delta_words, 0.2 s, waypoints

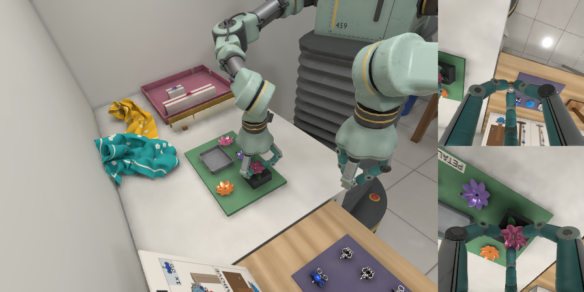R 33 508 478, -3 100 5, 47 6 -88, 40, tips 0 -27 133, 24 14 132, -24 14 133. L 220 411 329, 0 100 0, 97 0 -23, 11, tips 0 13 146, 12 -7 146, -12 -7 146. Base. Camera 562, -9 65 75, 99 14 0

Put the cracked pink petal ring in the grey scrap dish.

R left 6 up 27 away 4 close 15t500503499i496498498m504498498 L right 0 close 11t499494497i494503497m508505496 B500500500
